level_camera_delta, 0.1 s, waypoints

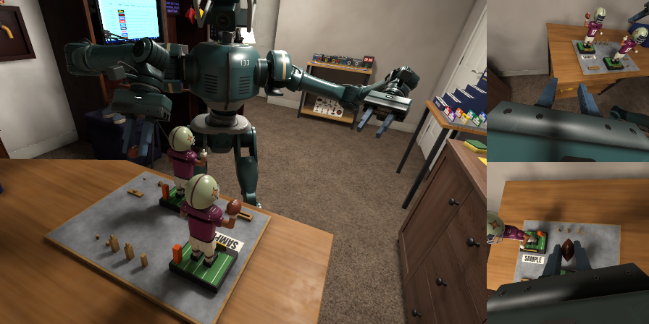R -213 266 469, -8 82 -56, -99 -1 13, 24. L 363 244 620, -58 54 -61, -72 1 69, 40. Base. Camera 1306, 4 51 86, 100 -7 0

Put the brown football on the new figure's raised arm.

R527485506500494499476 L500499500 B500500500
